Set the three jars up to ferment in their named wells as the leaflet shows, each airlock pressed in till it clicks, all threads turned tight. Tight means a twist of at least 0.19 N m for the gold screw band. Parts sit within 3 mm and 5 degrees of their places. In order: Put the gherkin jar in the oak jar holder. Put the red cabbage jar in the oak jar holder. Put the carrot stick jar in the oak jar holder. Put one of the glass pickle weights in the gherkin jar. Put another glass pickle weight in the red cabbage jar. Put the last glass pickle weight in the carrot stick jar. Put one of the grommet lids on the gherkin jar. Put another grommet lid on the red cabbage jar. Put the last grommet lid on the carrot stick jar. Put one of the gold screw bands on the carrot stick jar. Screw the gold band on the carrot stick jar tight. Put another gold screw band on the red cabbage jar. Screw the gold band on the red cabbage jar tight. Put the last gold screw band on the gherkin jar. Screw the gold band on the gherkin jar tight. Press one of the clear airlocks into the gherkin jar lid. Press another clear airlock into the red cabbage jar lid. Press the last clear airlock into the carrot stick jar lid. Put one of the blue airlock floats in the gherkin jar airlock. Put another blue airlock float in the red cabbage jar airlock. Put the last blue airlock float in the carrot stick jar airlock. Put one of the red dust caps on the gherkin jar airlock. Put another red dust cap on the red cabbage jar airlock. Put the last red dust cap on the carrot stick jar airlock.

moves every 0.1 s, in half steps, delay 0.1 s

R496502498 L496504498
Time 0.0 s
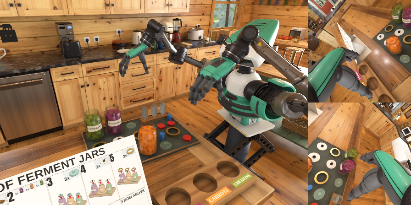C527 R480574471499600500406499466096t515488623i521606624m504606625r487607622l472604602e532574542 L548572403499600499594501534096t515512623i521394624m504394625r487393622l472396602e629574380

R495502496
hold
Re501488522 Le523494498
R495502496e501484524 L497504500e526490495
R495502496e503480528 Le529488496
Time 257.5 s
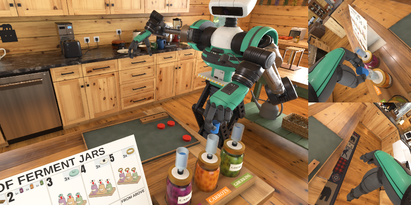C527 R484569532500600500412500453096t515488623i521606624m504606625r487607622l472604602e507547622 L550583377500600500587500549016t515469624i524438625m506437625r490458556l478458551e624581428

hold
hold
L496514495
L496526495
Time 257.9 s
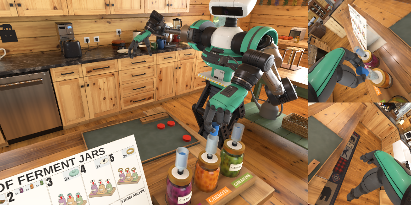C527 R484569532500600500412500453096t515488623i521606624m504606625r487607622l472604602e507547622 L550585377500600500587500549016t515469624i524438625m506437625r490458556l478458551e624582428

L495532494
L495530494
L495526494
L494522495
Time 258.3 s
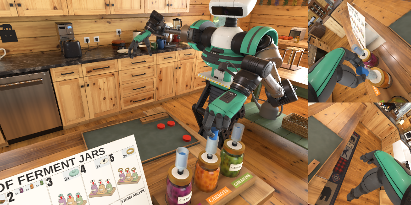C527 R484569532500600500412500453096t515488623i521606624m504606625r487607622l472604602e507547622 L550590377500600500587500549016t515469624i524438625m506437625r490458556l478458551e626584429

L494514495
L496508495
hold
hold
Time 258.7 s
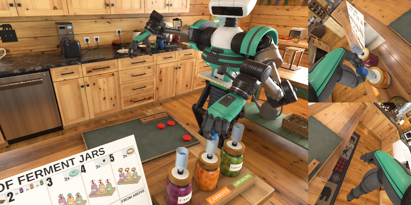C527 R484569532500600500412500453096t515488623i521606624m504606625r487607622l472604602e507547622 L550592377500600499587500549016t515469624i524438625m506437625r490458556l478458551e626585430

Lt500492498i499503499m500504498
L496508495t500497500i500501500m500502500
Lt500501500i500499500m500499500
Lt500501500
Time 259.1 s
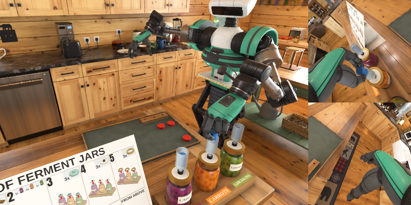C527 R484569532500600500412500453096t515488623i521606624m504606625r487607622l472604602e507547622 L550592377500600499587501549018t515470625i524438625m506437625r490458556l478458551e626585430

Lt500501499i500498500m500498500
L495504494t500502499i500497500m500497500
L495484494t500504499i500494500m500494500r500501501l500501501
L494466495t500504500i500493500m500494500r500503503l500501504
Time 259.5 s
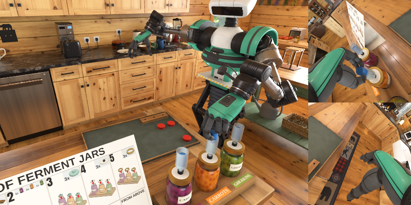C527 R484569532500600500412500453096t515488623i521606624m504606625r487607622l472604602e507547622 L550592377500600499587500549021t515472624i524436625m506436625r490458556l478458551e626585430

L495468496i500497500m500497500r500502506l500501503
Ll501501506
Lr500500503
Lr500500502l501501504
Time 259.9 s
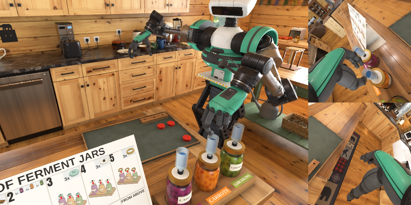C527 R484569532500600500412500453096t515488623i521606624m504606625r487607622l472604602e507547622 L550586377500600500587500549030t515476624i524431625m506430625r490460562l478460556e625583429

L495504494r500500502
Lr500500502
L494504492r500500502
hold
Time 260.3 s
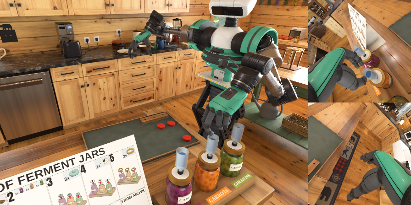C527 R484569532500600500412500453096t515488623i521606624m504606625r487607622l472604602e507547622 L550587377500600500587500549030t515476624i524431625m506430625r490460565l479461560e625582429

hold
hold
Lt504498501i500495501m500499501
Lt527486498i501479501m500488503r500501505l500500501
Lt547466486i502453492m500457502r498491534l500500514
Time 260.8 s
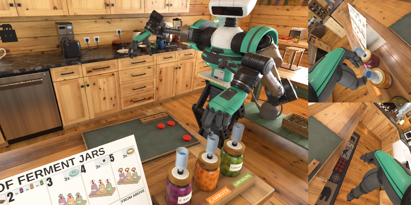C527 R484569532500600500412500453096t515488623i521606624m504606625r487607622l472604602e507547622 L549587376500600500587500549032t518475625i524427626m507429626r490460566l479461560e624582429

Lt545449469i502443480m499440492r494450554l492479540
Lt519442458i501456477m498441478r492406530l481437537
Lt493452462i500477484r494408493l480420507
Lt486472479i500491492m499485489r499447477l486444486
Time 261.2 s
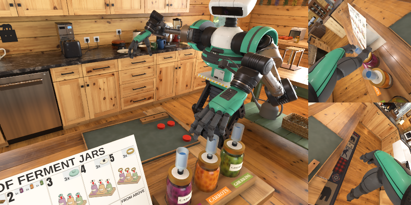C527 R484569532500600500412500453096t515488623i521606624m504606625r487607622l472604602e507547622 L549587376500600500587500549037t570415588i526365606m505361614r483388619l465418606e624582429

Lt495492493i500498498m499497498r500483487l496480487
Lt496503506i501507506m500519512r501506505l499498498
Lt493511514i502516513m500576514r503555522l504523513
Lt484517517i503521515m501601475r506597497l514565507
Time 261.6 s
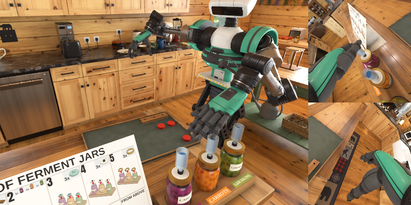C527 R484569532500600500412500453096t515488623i521606624m504606625r487607622l472604602e507547622 L549587376500600500587500549019t558400579i527365606m504368618r483364606l457383591e624582429

Lt477519515i501521513m501575441r507588454l519576472
Lt482510505r498545443l514550453
Lt491508503i500507503r500507465l508514465
Lt498503499m500499494r501499487l502500485
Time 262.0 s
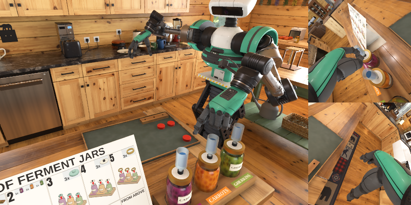C527 R484569532500600500412500453096t515488623i521606624m504606625r487607622l472604602e507547622 L550587376500600500587500549000t534419595i528388621m505460567r489464567l477464563e624582429

Lt500502500
L504502499t500501499r501500498l500499497
L519498506t500501500r500500499
L539496516r500500499
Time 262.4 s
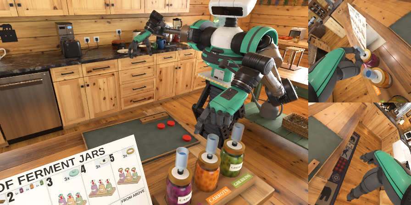C527 R484569532500600500412500453096t515488623i521606624m504606625r487607622l472604602e507547622 L551586377500600500587500549000t533422594i529390621m505459564r490462559l478463555e627583429

L559494526
L576494536502502499500
L588494542502504499500e597528528
L595494545502504499500e590536538
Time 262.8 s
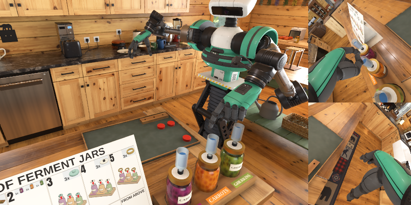C527 R484569532500600500412500453096t515488623i521606624m504606625r487607622l472604602e507547622 L564585384500600499587501549000t533422594i529390621m505459564r490462559l478462555e637586430

L596498546502504499500
L591502543502504499500
L579510536503504498500e562536551
L560516528502504496500e556526546
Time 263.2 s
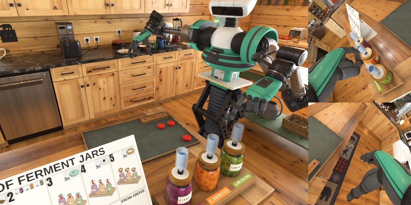C527 R484569532500600500412500453096t515488623i521606624m504606625r487607622l472604602e507547622 L584584394498600499589502546000t533422594i529390621m505459564r490462559l478462555e651593438

L540520518502504496500e540524540
L520520507
hold
hold
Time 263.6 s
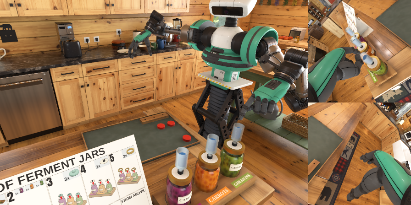C527 R484569532500600500412500453096t515488623i521606624m504606625r487607622l472604602e507547622 L592588398500600500590500545000t533422594i529390621m505459564r490462559l478462555e658596444

hold
hold
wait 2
L494500499
hold
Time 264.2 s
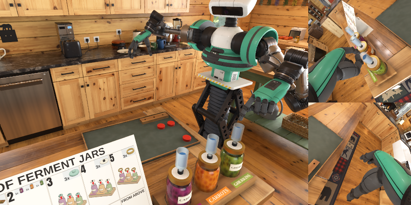C527 R484569532500600500412500453096t515488623i521606624m504606625r487607622l472604602e507547622 L592588398500600500590500545000t533422594i529390621m505459564r490462559l478462555e658596444

L494500499
hold
hold
L496522501
L496540501
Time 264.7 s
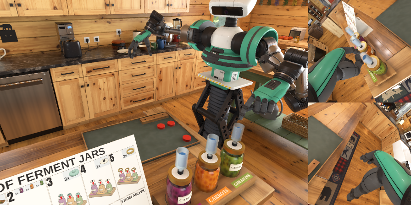C527 R484569532500600500412500453096t515488623i521606624m504606625r487607622l472604602e507547622 L592588398500600500590500545000t533422594i529390621m505459564r490462559l478462555e658596444

L497544500
L497534500
L496524498
L495516496
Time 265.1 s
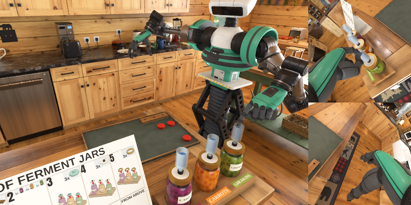C527 R484569532500600500412500453096t515488623i521606624m504606625r487607622l472604602e507547622 L592595398500600500590500545000t533422594i529390621m505459564r490462559l478462555e659600448

hold
L494504495
L492502493
L494502492
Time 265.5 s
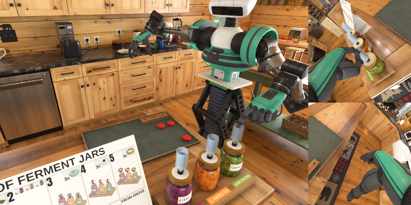C527 R484569532500600500412500453096t515488623i521606624m504606625r487607622l472604602e507547622 L592597398500600500590500544000t533422594i529390621m505459564r490462559l478462555e659601449

L495496494
L495486496
L494464499
L496448501
